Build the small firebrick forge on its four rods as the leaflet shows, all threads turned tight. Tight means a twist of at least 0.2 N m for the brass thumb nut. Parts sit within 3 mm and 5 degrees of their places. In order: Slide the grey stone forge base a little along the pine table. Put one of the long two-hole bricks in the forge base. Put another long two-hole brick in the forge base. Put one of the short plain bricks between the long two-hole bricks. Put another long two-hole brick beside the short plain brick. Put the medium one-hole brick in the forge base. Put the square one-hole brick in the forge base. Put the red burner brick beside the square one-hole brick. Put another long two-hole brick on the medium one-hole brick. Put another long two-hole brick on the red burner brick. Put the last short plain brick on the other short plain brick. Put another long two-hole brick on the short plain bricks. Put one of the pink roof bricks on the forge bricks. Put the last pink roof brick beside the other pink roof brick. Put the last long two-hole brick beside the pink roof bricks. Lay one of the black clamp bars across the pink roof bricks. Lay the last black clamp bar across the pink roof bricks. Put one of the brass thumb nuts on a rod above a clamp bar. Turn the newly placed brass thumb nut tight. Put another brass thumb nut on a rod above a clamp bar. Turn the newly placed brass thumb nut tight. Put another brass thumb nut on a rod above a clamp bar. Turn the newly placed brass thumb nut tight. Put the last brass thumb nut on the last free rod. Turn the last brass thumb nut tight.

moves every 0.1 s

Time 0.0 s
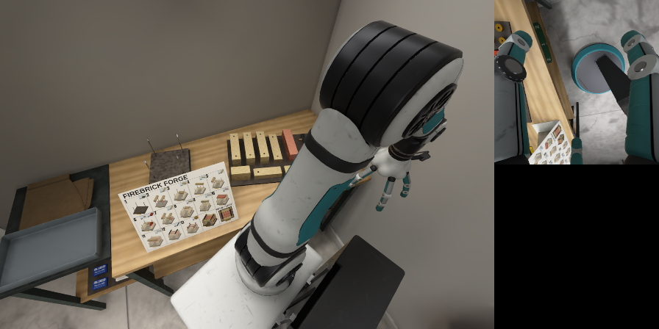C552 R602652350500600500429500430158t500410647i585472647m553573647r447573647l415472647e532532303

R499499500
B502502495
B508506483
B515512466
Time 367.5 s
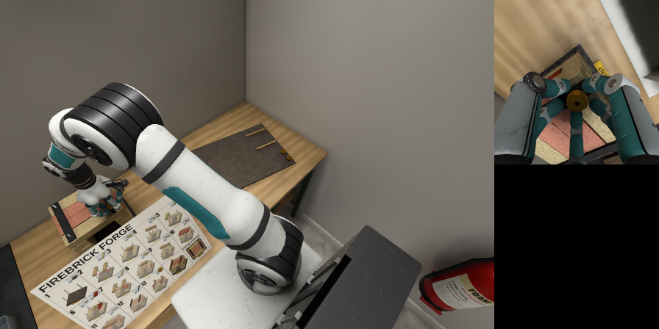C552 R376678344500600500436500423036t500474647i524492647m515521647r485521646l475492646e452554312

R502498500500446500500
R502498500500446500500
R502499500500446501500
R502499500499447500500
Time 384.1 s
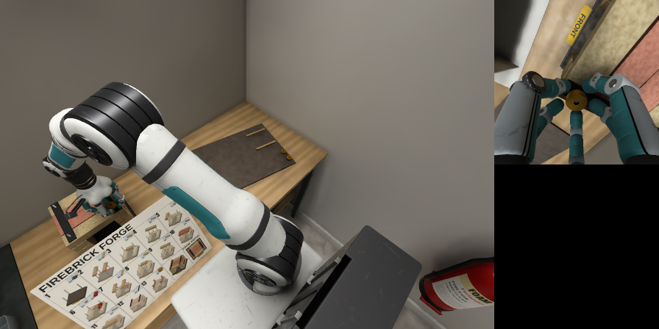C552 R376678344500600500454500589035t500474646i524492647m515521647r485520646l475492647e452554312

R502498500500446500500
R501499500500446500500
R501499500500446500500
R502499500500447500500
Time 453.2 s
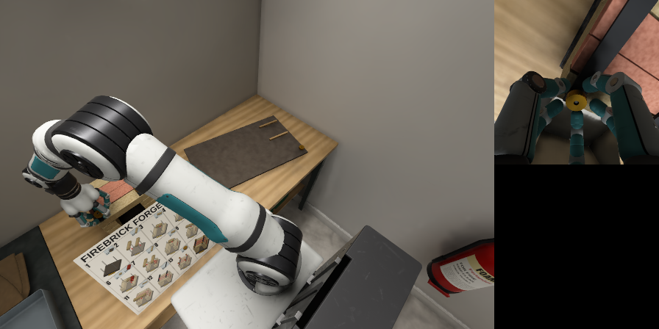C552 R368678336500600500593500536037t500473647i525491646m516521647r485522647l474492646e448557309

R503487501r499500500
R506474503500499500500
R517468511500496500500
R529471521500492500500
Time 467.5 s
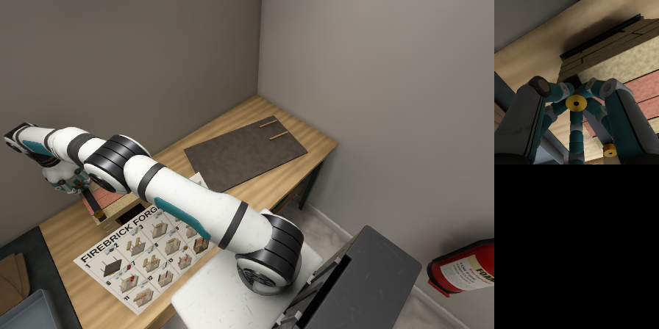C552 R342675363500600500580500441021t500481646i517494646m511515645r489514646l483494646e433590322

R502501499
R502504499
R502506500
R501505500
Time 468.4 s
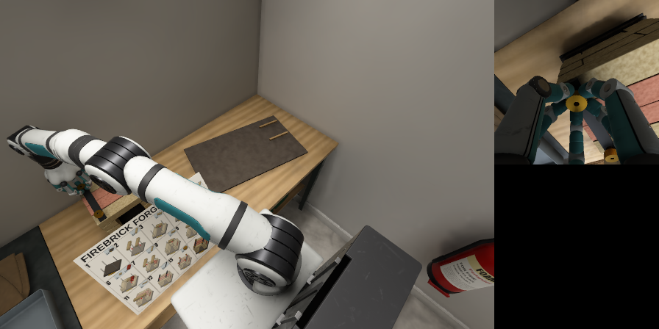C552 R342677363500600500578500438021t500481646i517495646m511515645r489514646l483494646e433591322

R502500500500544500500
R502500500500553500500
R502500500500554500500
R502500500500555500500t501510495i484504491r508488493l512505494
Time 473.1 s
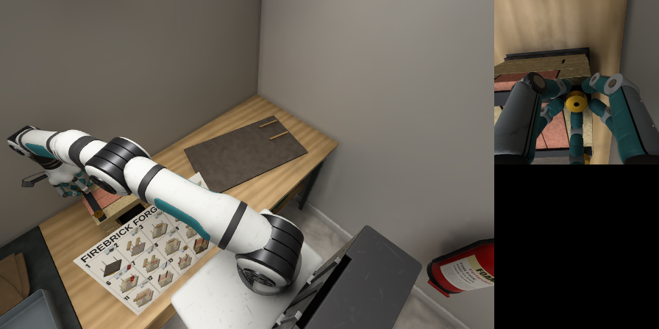C552 R342678363500600500525500597035t500475647i524492647m515520647r485521647l476492646e433591322

R502498499500446500500m500501500
R502498500500446500500
R501499500499446500500
R502499500499446500500
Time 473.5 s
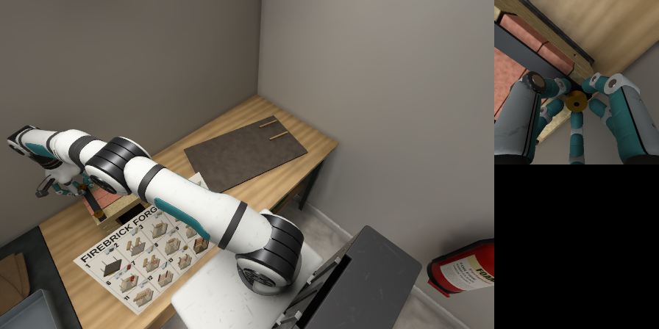C552 R342678363500600500440500580035t500474646i524492647m515521647r485521647l475492646e433591322

R502499500500446500500
R502498500500446500500
R502498499500447500500
R502499499500447500500
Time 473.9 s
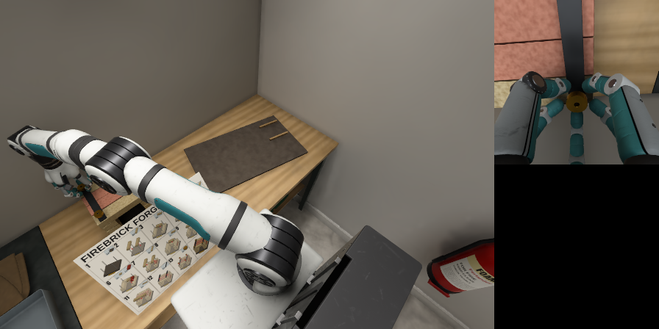C552 R342678363500600500401500514035t500474646i524492647m515521647r485521647l475492646e433591322

R502498500500446500500
R502499500500446500500
R502499500500446500500
R502499500500446500500
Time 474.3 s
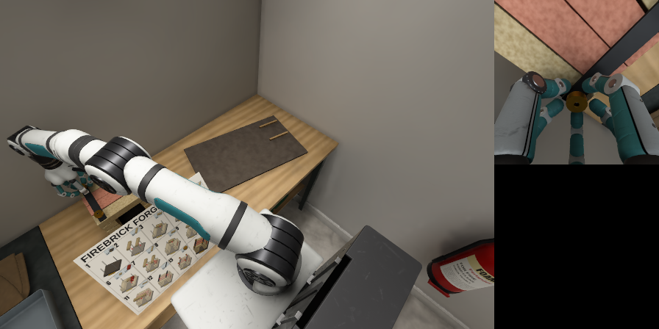C552 R342678363500600500421500439035t500474646i524492647m515521647r485521647l475492646e433591322

R502498500500446500500
R502498500499446500500
R502498499499447500500
R502499499500447500500
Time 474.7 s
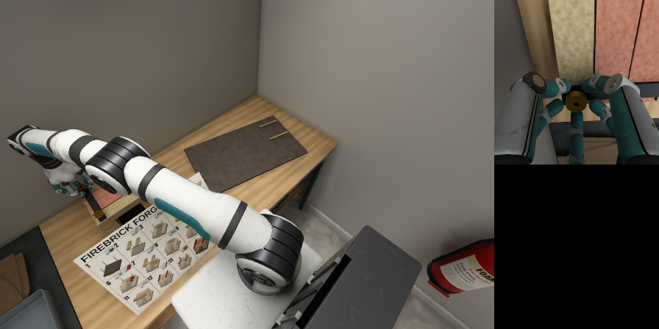C552 R342678363500600500487500401035t500474646i524492647m515521647r485521647l475492646e433591322

R501498500500446501500
R501498500500446500500
R502499500500446500500
R502499499500446500500
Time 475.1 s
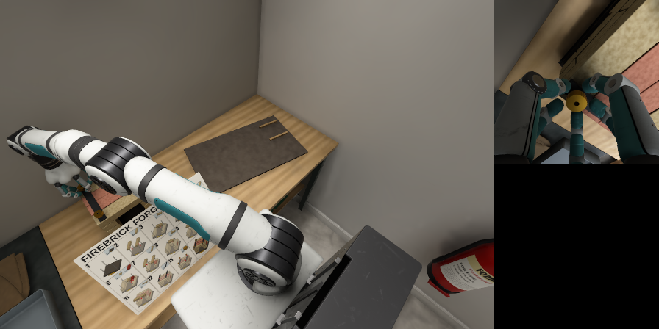C552 R342678363501600500554500416035t500474646i524492647m515521647r485521647l475492646e433592322

R502498500500460501500
R502498500500482501500
R502499500500496500500
hold
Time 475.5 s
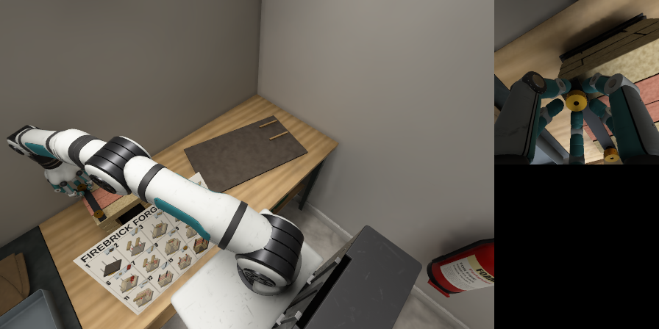C552 R342677363500600500581500441035t500474646i524492647m515521647r485521647l475492646e433591322

hold
Ri499500500m500499500r500499500
Rt500503500i496501500m498497500r502497500l503501500
Rt500507500i495502500m497496500r503496500l507502500
Rt500504500i495502500m497496500r503496500l504502500
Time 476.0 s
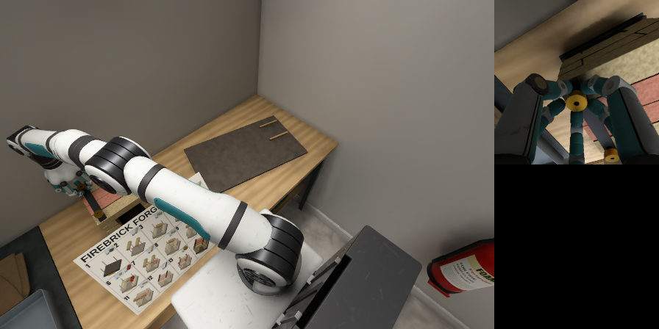C552 R342678363500600500580500440028t500478646i521493647m513518647r487518647l479493647e433591322

R502499500500501500500t500504500i495502500m497496500r503495500l505502500
Rt500504500i496502500m497495500r503496500l505502500
R502499500500505500500t500503499i495502497m497496498r503496498l505501498
R502499500500524500500t500505497i491503494m495493495r505493494l508503495
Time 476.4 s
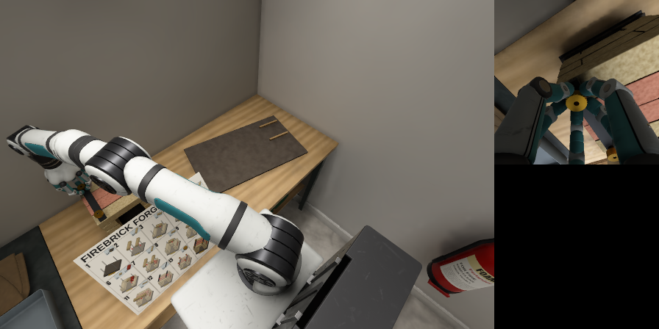C552 R342678363500600500576500435022t500481647i519494647m511515647r489516647l481494647e433591322

R502499500500543500500t500507495i488504492m494492493r507490492l511503493
R502498500500552501500i488504493m493492494l511503493
R502497500500553501500t500508496i486505492m492490493r508489493l513503493
R502497500500554500500t500509495i485505491m491490492r508488492l514503492
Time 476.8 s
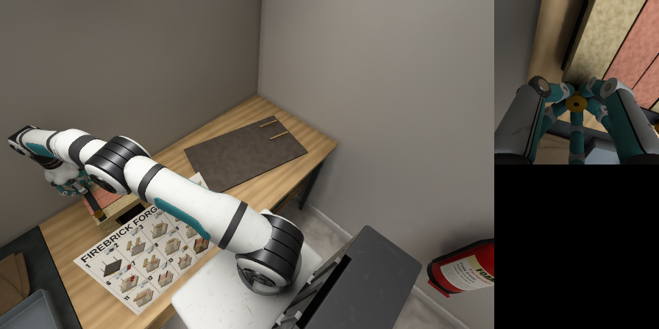C552 R342678363500600500511500401020t500482645i518494646m511514645r489515646l482495646e433591322

R502497500500554500500
R502497500500554500500l515503492
R502497500500554500500
R502497500500554500500
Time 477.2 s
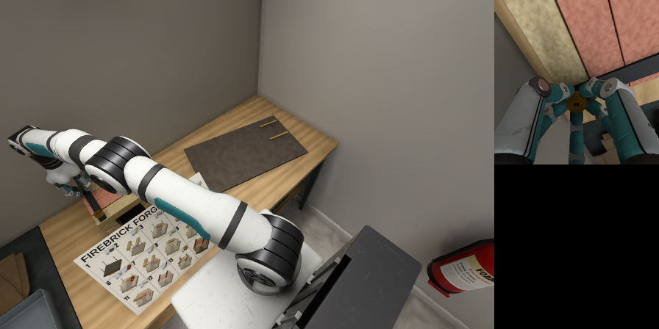C552 R342678363500600500436500423020t500482645i518494646m511514645r489515645l482495645e433591322

R502497500501554500500
R502497500501554500500
R502497500500554500500
R502497500500554500500
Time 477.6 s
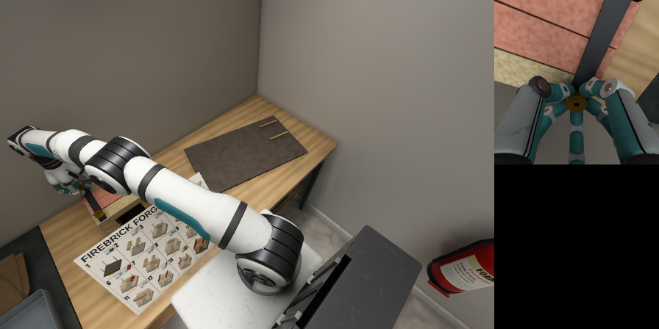C552 R342678363500600500400500492020t500482645i518494646m511514645r489515645l482495645e433591322

R502497500500554500500
R502497500500554501500
R502497500500554501500i485504492m491490493l515502492
R502497500500553500500
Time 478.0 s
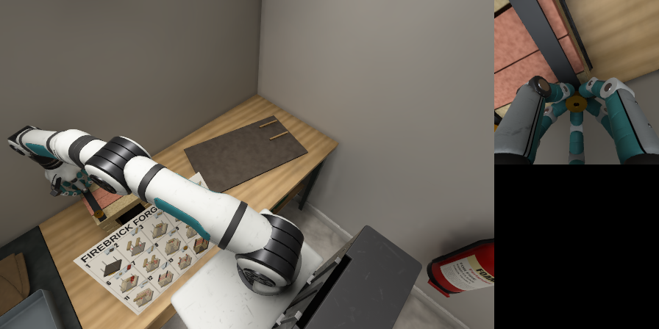C552 R342678363500600500424500565020t500482645i518494646m511514645r489515645l482495645e433591322

R502497500500553500500
R502497500500554500500
R503497499500554500500
R502497499500554500500
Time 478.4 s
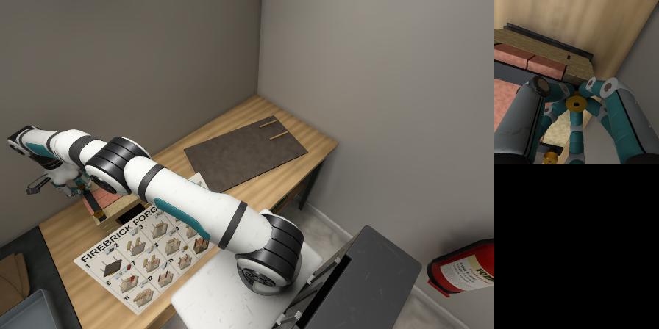C552 R342678363500600500493500600020t500482645i518494646m511514645r489515645l482495645e433591322

R502497499501554500500
R502497499501554500500
R502497500500554500500
R502497500500554501500
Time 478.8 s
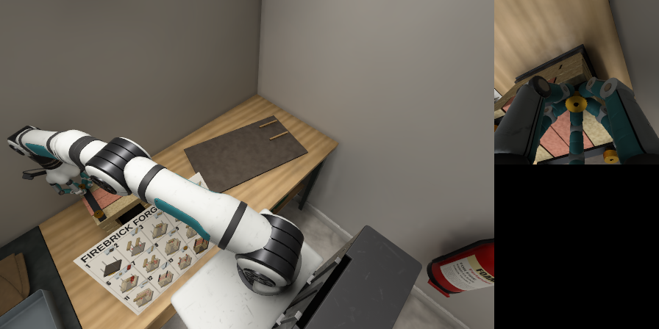C552 R342678363501600500558500581020t500482645i518494646m511514645r489515645l482495645e433592322

R502497499500554501500
R502497499500554500500
R502497499500554500500
R502497499501553500500
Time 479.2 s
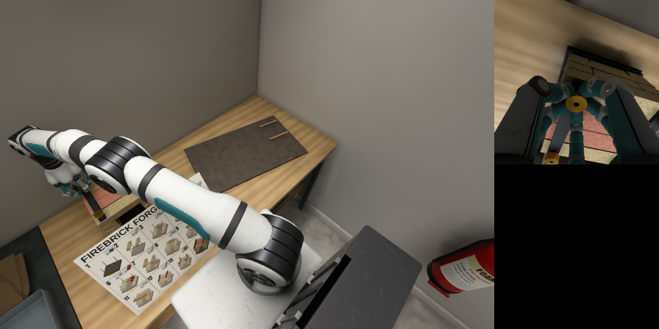C552 R342678363500600500599500515020t500482645i518494646m511514645r489515645l482495645e433591322

R502497500500540500500m491491494r508489493l515501492
R502497500500519500500
hold
hold
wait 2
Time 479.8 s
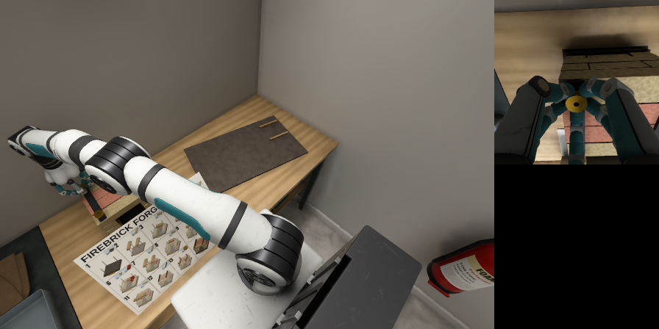C552 R342678363500600500598500479020t500482645i518494646m510515646r489515646l482494645e433591322

R502496499
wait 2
Rt500507496i489503494m494493495r506492495l511501494
Rt500502499i497501499m498498499r502498499l503500499
Rt500499500i501500500m500501500r500501500l499500500
R502496500500499500500m500501500
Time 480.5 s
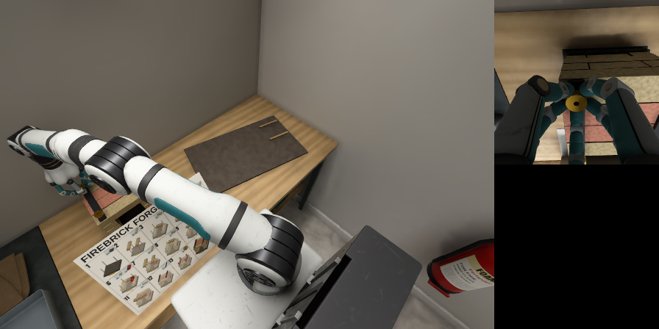C552 R342678363500600500598500479023t500480646i520494647m511516646r488516646l481494646e433591322

Ri500500499m500501499r500500499
R502499500500495500500t500499499i500500499m500500499r499500499l499499499
R502499500500477500500t500497500i503499500m502502500r498502500l497499500
R502499500500457500500t500496500m502503500r498503500
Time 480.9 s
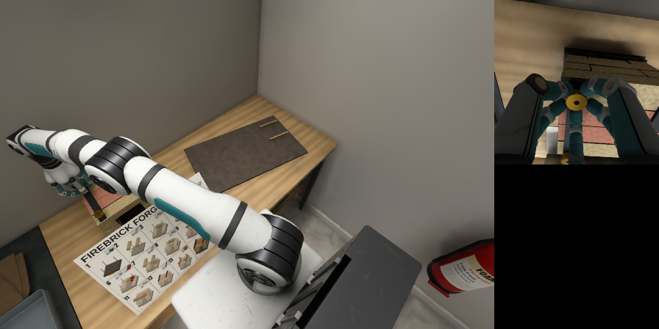C552 R342677363500600500600500494026t500479645i520494646m512517646r487516646l480493645e433591322

R502499499499448500500t500498500m502502500
R502499499499446500500t500499500i502499500m502502500r499503500l498499500
R502499500500446500500t500499501i502499500m502502501
R503499500500446500500t500498501r499502501l498499501
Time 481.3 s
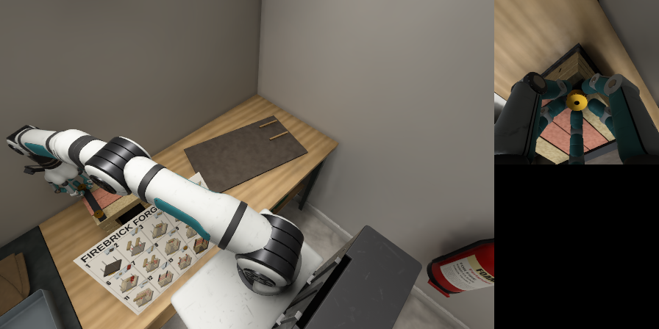C552 R342677363500600500568500573033t500476646i524492646m514520646r486520646l477492646e433591322

R502499500500446500500t500498501
R502499500500447500500m501501500
R502499500499447500500
R502498500499446500500
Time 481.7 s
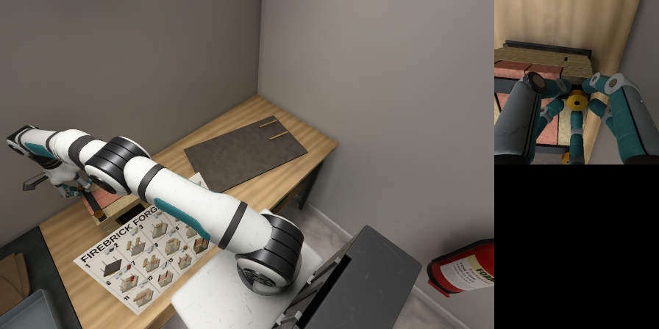C552 R342677363500600500496500600035t500475646i524492646m515521646r485521647l476492647e433591322

R502499500500446500500
R502498499500446500500
R502498499500446500500
R502499500499446500500
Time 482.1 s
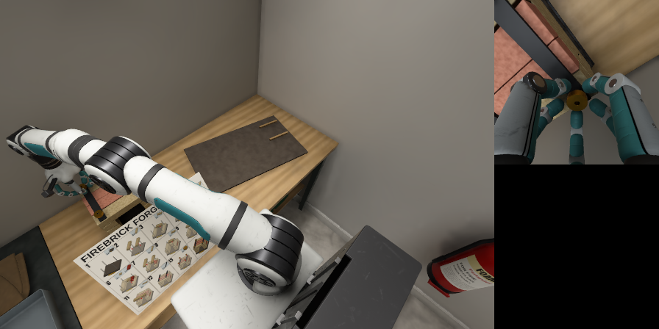C552 R342677363500600500426500567035t500475646i524492646m515521646r485521647l476492647e433591322

R502499500499446500500
R502499500500447500500
R502498500500447501500
R502499500500446500500
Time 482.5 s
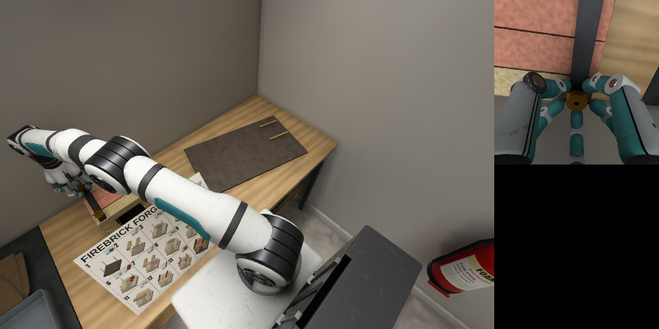C552 R342677363500600500400500504035t500475646i524492646m515521646r485521647l476492647e433591322

R502499500500446500500
R501499499500446500500
R502498500500446500500
R502499500500446500500
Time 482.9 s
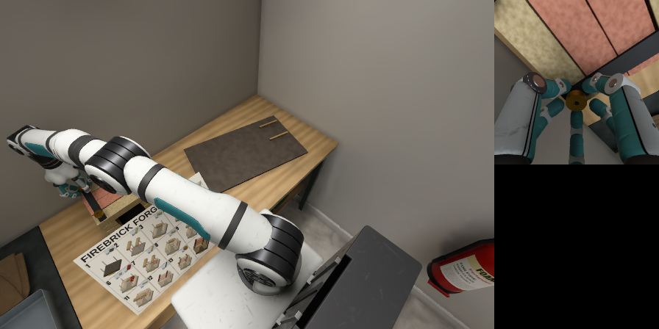C552 R342677363500600500427500431035t500475646i524492646m515521646r485521647l476492647e433591322

R502499500500447500500
R502499499500447500500
R502498499500446500500
R502498500500446500500
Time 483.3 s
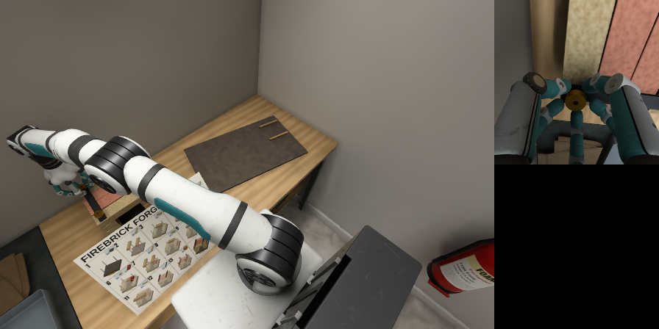C552 R342677363500600500508500400035t500475646i524492646m515521646r485521647l476492647e433591322

R502498500499446500500
R502499500499446500500
R501499500500446500500
R501499500500460501500
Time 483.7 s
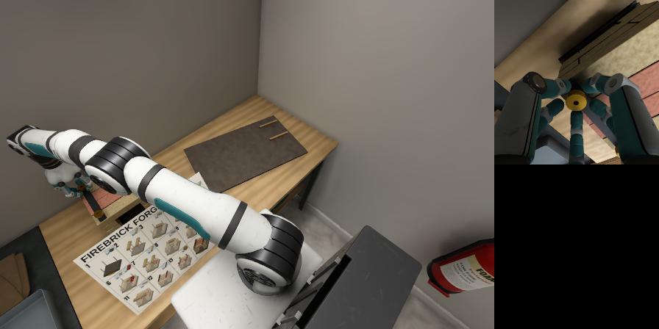C552 R342677363501600500575500434035t500475646i524492646m515521646r485521647l476492647e433591322

R502498500500482501500
R502498500500496500500
hold
hold
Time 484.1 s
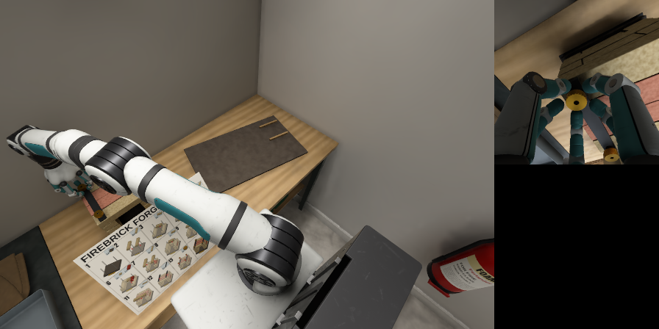C552 R342677363500600500580500441035t500475646i524492646m515521646r485521647l476492647e433591322

hold
hold
hold
R502500500
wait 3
Rt500501500i498500500m499499500r501498500l502501500
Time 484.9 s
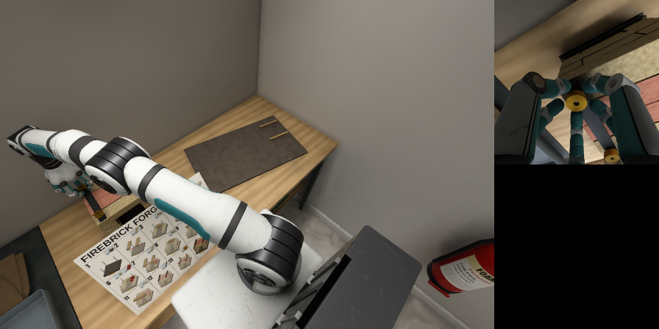C552 R342678363500600500580500440035t500475646i524492646m515521646r485521647l476492647e433591322

Rt500504500i496501500m497497500r503496500l505502500
Rr503496500l505502500
R502499500500501500500t500504500i495502500m497496500r503496500l505502500
Rt500504500i495502500m497496500r503495500l505502500
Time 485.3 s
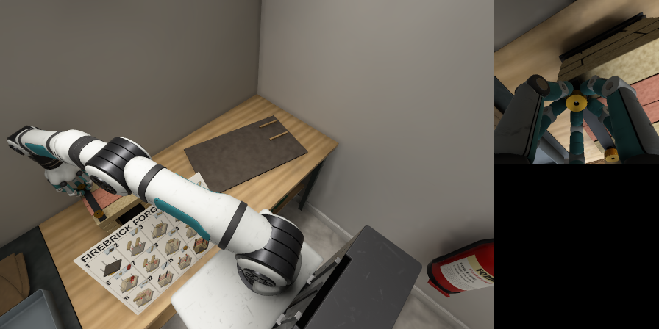C552 R342678363501600500580500440026t500479646i520493647m512518647r488517647l481494647e433592322

R502499499500505501500t500504500i495502500m497496500
R502498499500524501500t500501499i498501499m499498499r502498498l503501498
R502499500500543500500t500504498i494502496m497495497r504494496l507502496
R502499500500552500500t500508495i489504493m494492494r506490493l512503493
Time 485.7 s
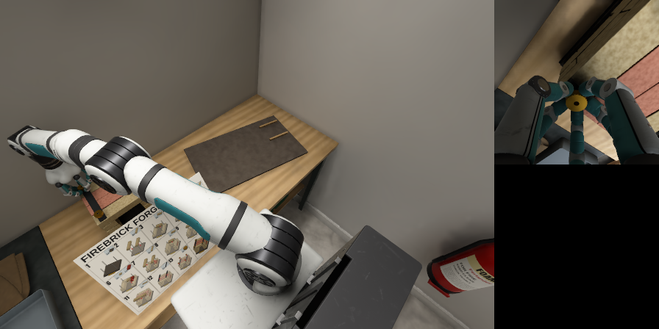C552 R342678363500600500548500412022t500480646i518494646m511515646r490516646l482495647e433591322

R502498500500553500500t500510495i486505492m492489493r508487492l515504492
R502498500500554500500t500511494i485506491m491489492r508486491l516504491
R502498500500554500500
R502498500500554500500m492489493l516504491
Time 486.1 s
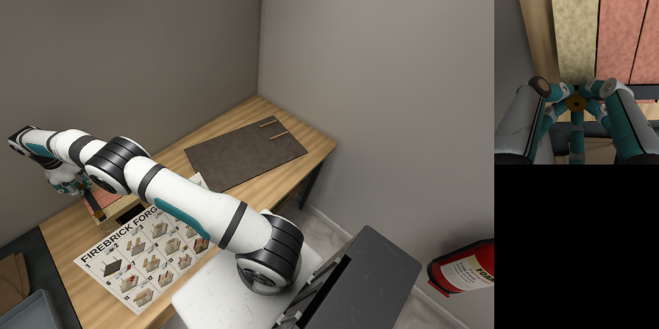C552 R342678363500600500481500402021t500481646i517494646m510515645r490515646l483495646e433591322

R502498500500554500500i486506492
R503498500500554500500
R503498500500554500500
R502498499500554500500
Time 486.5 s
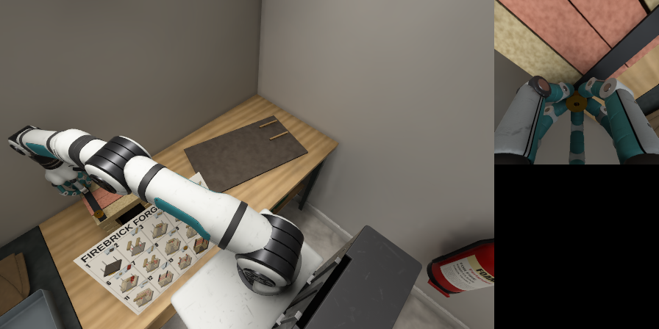C552 R342678363500600500416500445021t500481646i517494646m510515645r490515646l483495646e433591322

R502498499500554500500
R503498499500554500500m493489493r507485491
R503498500500554500500
R502498500500553500500
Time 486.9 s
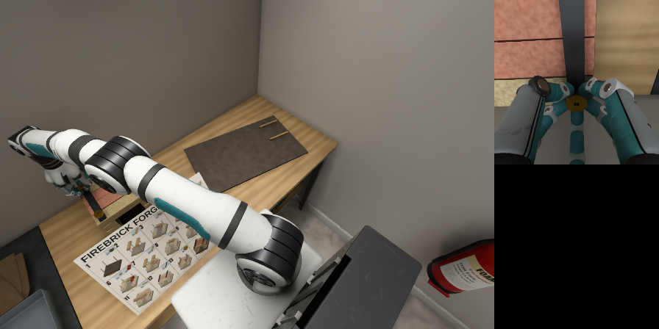C552 R342678363500600500405500531021t500481646i517494646m510515645r490515646l483495646e433591322

R502498499500553500500
R503498499500554500500
R503498499500554500500
R502498499500554500500
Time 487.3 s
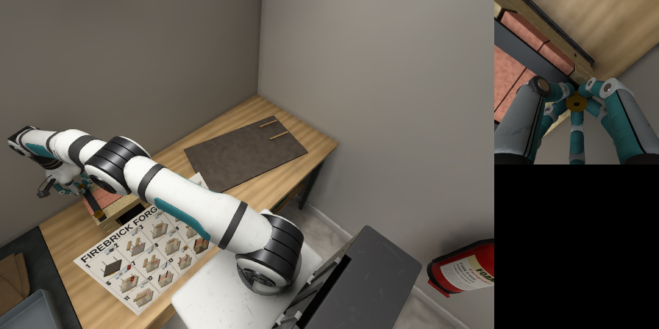C552 R342678363500600500455500589021t500481646i517494646m510515646r490515646l483495646e433591322

R502498499500554500500
R502498499500554500500
R502498499500554500500
R502498499500554501500i486506492r506485491l516503491
